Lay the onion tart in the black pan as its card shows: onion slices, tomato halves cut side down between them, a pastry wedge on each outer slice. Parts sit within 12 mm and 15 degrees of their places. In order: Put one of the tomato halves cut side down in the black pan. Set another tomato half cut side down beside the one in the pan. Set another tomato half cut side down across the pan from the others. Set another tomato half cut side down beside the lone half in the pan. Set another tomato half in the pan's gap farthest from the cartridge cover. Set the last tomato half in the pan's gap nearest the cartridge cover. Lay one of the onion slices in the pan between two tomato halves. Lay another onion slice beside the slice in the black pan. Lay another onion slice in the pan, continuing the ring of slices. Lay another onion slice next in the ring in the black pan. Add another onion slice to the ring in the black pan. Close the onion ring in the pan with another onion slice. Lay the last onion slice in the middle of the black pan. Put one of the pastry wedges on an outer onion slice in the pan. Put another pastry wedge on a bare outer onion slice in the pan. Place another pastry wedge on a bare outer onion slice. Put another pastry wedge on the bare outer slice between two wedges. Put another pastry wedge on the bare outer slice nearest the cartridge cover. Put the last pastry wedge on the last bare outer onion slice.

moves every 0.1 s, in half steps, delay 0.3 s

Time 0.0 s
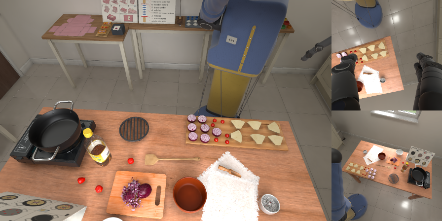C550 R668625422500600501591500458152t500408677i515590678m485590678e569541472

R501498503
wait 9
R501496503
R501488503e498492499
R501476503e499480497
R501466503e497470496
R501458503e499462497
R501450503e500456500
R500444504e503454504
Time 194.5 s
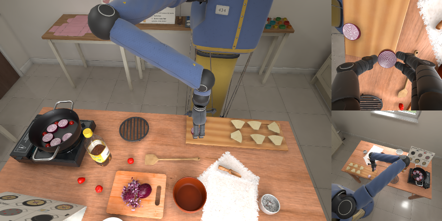C550 R529713400503600501505500400046t500465677i515533678m485534678e436577431

R397470514504518497500e423486590
R395470513504520497500e429488591
R395472513503520499500e435492590
R393472512504520500500e440496588
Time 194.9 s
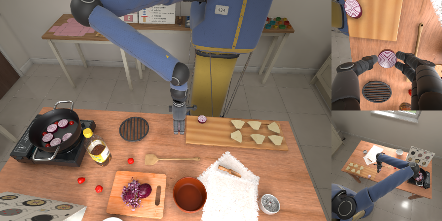C550 R506707402505600502492502400046t500465677i515533678m485534678e418573449

R397474512505520498500e449496584
R396474511504520497500e452496588
R395474513503520499500e459498582
R395472513504522500500e465500576
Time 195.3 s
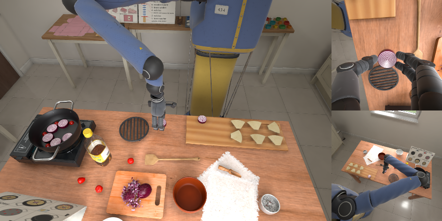C550 R482701404507600504477505403046t500465677i515533678m485534678e404571469

R395474513504522500500e470504570
R394472510505522498500e470504570
R396474511505520498500e479502559
R397476509504520500500e483502552
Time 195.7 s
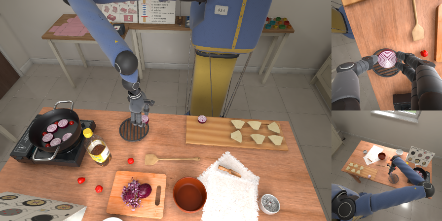C550 R458696406509599505462508408046t500465677i515533678m485534678e396571487

R395476508504522500500e485502549
R395476508504522500500
R393476507506520501500
R394476506506518501500
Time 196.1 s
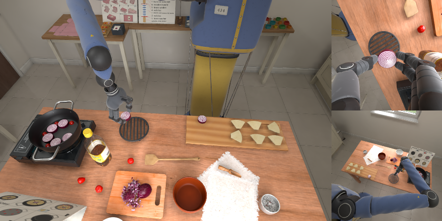C550 R435691408513599507448512416046t500465677i515533678m485534678e391571500

R394476501504518500500e499498506
R395478499504518500500e501494498
R396478498506518501500e504496484
R394480494505518503500e507494474
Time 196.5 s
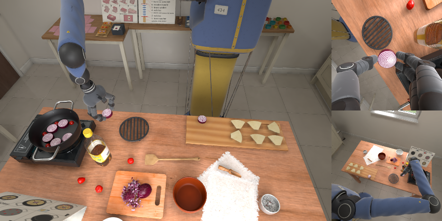C550 R411687408515599508436516425046t500465677i515533678m485534678e390571506

R397482489504516502500e509494466
R395482483504516502500e515494449
R398486478504514502500e521496429
R416490474504512502500
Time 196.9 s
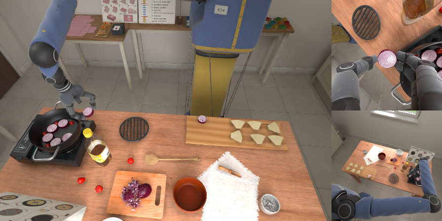C550 R387683406517598510427519435046t500465677i515533678m485534678e391570503

R437494474505512503500
R458496477505512503500
R476498482503510504500
R492498493
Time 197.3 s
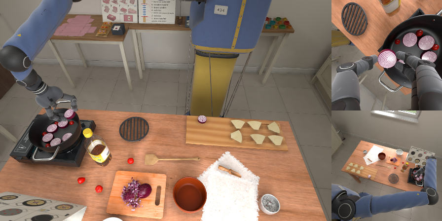C550 R368682401519598511421522443046t500465677i515533678m485534678e395569490

hold
hold
R504496500
hold
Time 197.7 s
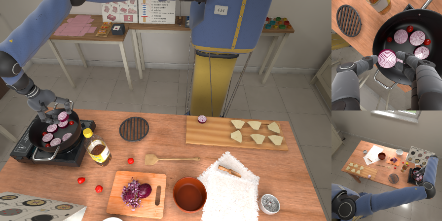C550 R364682398518598511418522447046t500465677i515533678m485534678e397570485

hold
hold
hold
hold
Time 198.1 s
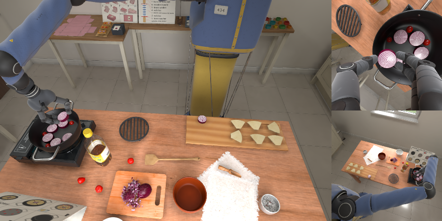C550 R364682398518598511418521447046t500465677i515533678m485534678e397570484

hold
R504496505
hold
hold
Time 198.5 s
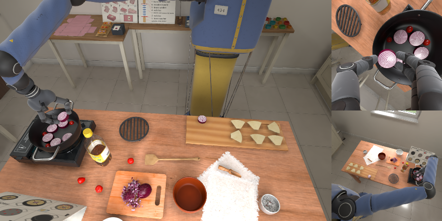C550 R364682398518598511418521447046t500465677i515533678m485534678e397570485

hold
R504518500
R504544497
R504566497
R501572498e510536469
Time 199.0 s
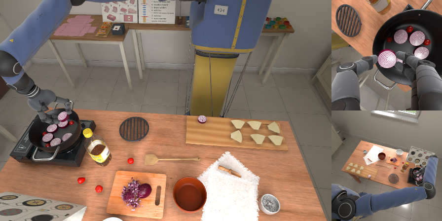C550 R364682398518598511418521447046t500465677i515533678m485534678e397571484

R502564501
R504548502
R505530503
R504520505
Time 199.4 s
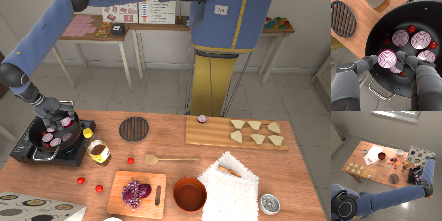C550 R364698397518598512418522447046t500465677i515533678m485534678e398577480

R503510504
R503506504499500502500
hold
hold
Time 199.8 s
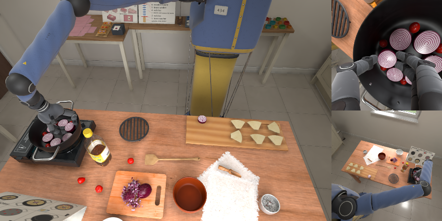C550 R364705397518598512418522447046t500465677i515533678m485534678e398580479

R504496502t500504499i500498500m500497500
R504494502t500501500i500499500m500499500
Rt500499500i500501500m500501500
R504494502t500498500i500502500m500502500
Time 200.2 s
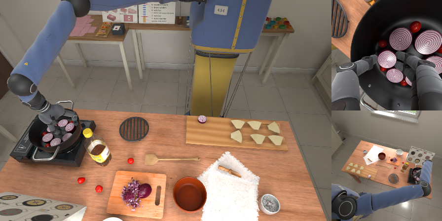C550 R364705397518598511418521447045t500465677i515533678m485533678e398580480

R504490502t500497500i500503500m500503500
R504480502t500497500i500503500m500503500
R504460505i500503500
R506438506500498500500
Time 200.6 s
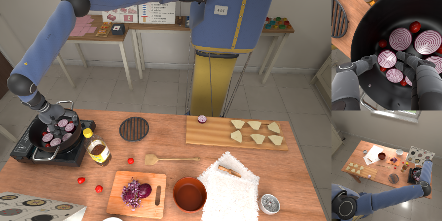C550 R364705397518598511418521447049t500463677i515534678m485535678e398580480

R513416505498494499500
R528408507498492499500e499462511
R561430513497488501500e491468529
R593458517497486501500e487480541
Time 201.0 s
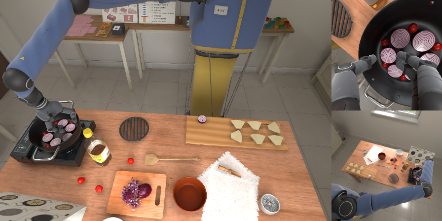C550 R365695397517598511418521446054t500461677i515537678m485537678e396575484

R607482522498484499500
R609494521498482499500
R610506520496482498500
R610510520496482498500e494506519
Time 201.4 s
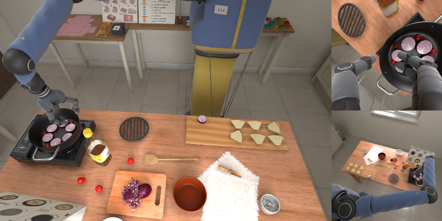C550 R379683400515598510424518438055t500460677i515538678m485538678e393569496

R610514520496480498500e496506511
R610516520496478498500e496506511
R610518520496478500500
R612518521496478500500
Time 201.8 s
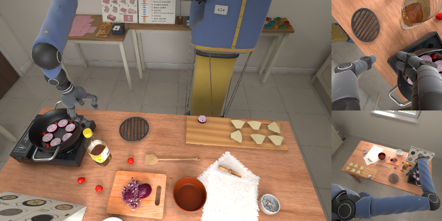C550 R402684404513599509433516427055t500460677i515538678m485538678e391570502

R610518520495478497500
R607520520495476497500e503506486
R607520520496476500500e505502478
R610520520496476500500e510500469
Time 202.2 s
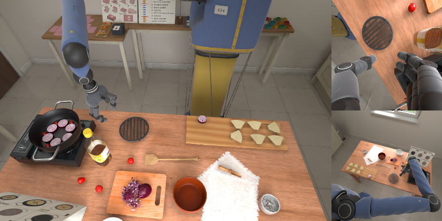C550 R425688409511599508446513417055t500460677i515538678m485538678e390572503

R609522521496476500500
R610520520496474500500
R608520519496474500500
R607522520496476500500e517504448
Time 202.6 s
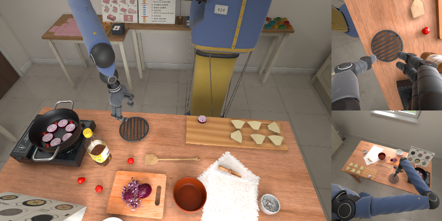C550 R448694413509599507462510408055t500460677i515538678m485538678e392571496

R607522520496476500500e524502440
R607522520496474500500e530504432
R607522520497474501500
R606520519497476501500
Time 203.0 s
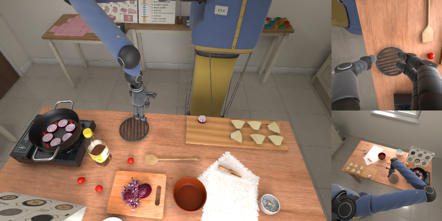C550 R471698417507600505480506402055t500460677i515538678m485538678e397571483

R607522520497478501500e542512420
R610522520497478501500e550512413
R608522519497478501500e557518413
R607524520497478501500e564522412
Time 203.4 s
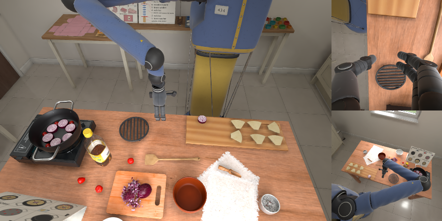C550 R494704422505600504499504400055t500460677i515538678m485538678e407573465

R607522520497478501500e572522412
R606522519497480501500e581524412
R607524520497482501500e586532415
R605522521497482501500e590532419
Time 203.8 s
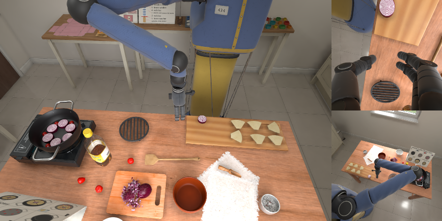C550 R517709426503600502515502401055t500460677i515538678m485538678e423576443

R591518518497484501500e580526434
R574514516497486501500e566522450
R552508510499486502500e549518465
R534506509500488500500e529512480
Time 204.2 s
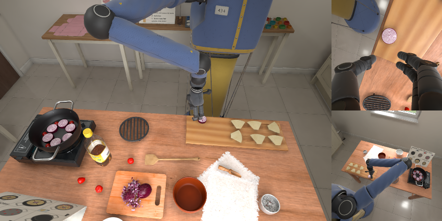C550 R539715430501600501529501404055t500460677i515538678m485538678e444582424

R518502505498494499500
hold
hold
hold
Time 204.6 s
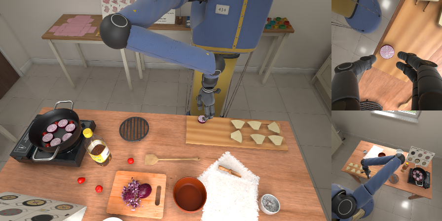C550 R548717432500600500537500407055t500460677i515538678m485538678e453584418

hold
hold
hold
R503498499
R501498498
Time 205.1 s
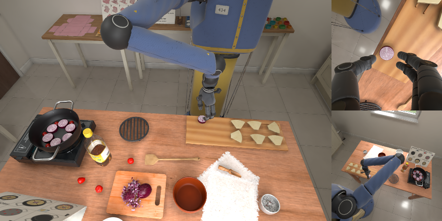C550 R549717432500600500538500407055t500460677i515538678m485538678e453584418

hold
hold
hold
R501516503t500497500i500504500m500504500
R500534504
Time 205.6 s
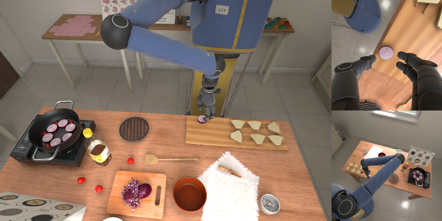C550 R548717432500600500538500407055t500460677i515538678m485538678e453584418

R500542504t500497500
R501538503502500501500
R501532503
R501526503e498520504
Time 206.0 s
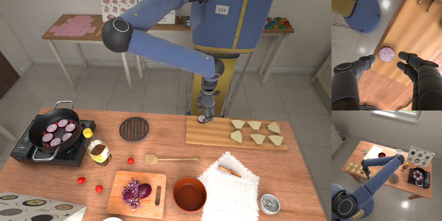C550 R548724432500600500538500407061t500458677i515541678m485541678e453589418

R503518504e499510502
R504508502e495508504
R502502501
hold
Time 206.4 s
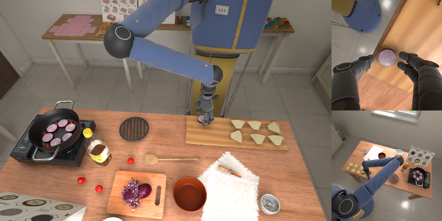C550 R548730432500600501538501407062t500457677i515541678m485541678e454594418

hold
hold
Rt500509500i500492500m500492500
Rt500502500i500498500m500499500
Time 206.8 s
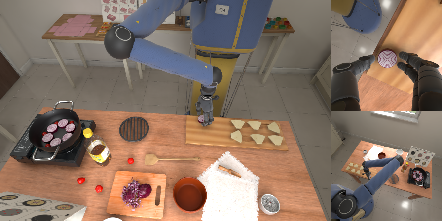C550 R548730432500600501538501407062t500457677i515541678m485541678e453594418

Rt500505499i500496499m500496499
Rt500506500i500495500m500495500
Rt500505500m500495500
Rt500501500i500496500m500496500
Rt500502500i500499500m500499500
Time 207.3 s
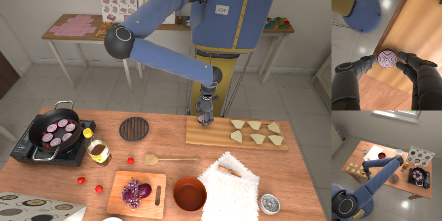C550 R548730432500600501538501407052t500462676i515537678m485537678e453594418

Rt500506498i500497499m500497499
hold
R504498502t500506498i500496499m500497499
Rt500505499m500496499
hold
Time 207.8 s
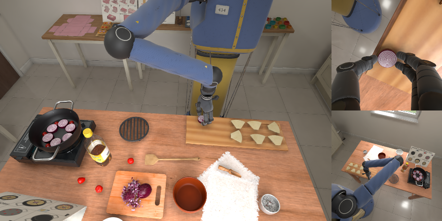C550 R548730432500600501538501407047t500465676i515535678m485534678e453594418

hold
R502488501
R502478501
R504458502
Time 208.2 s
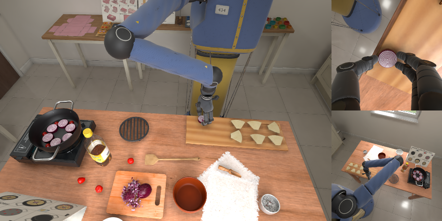C550 R548730432500600501538501407046t500466676i515535678m485534678e453594418

R496442503
R464438499e455444528
R429446495
R408454493
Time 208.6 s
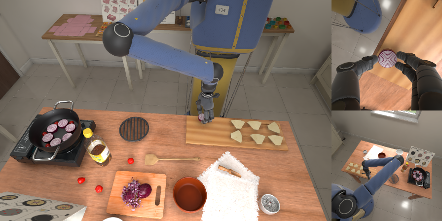C550 R548722432500600500538500407046t500466676i515535678m485534678e452589419

R401460493e401462585
R400464491e405462589
R403468490e409470594
R405470491e415476597
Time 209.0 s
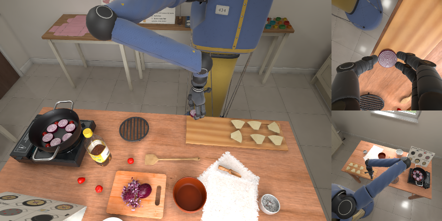C550 R529712430501600500538500407046t500466676i515535678m485534678e433578433

R402468492
R401470493
R401472493e435486601
R400472491e443486599
